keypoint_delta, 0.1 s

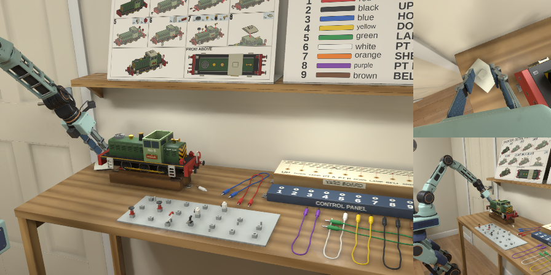R -421 508 1490, 35 83 43, 85 -9 -52, 44. Base. Camera 1376, -2 31 95, 100 5 0

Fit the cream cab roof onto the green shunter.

R512497497472505495481507513 B500500500
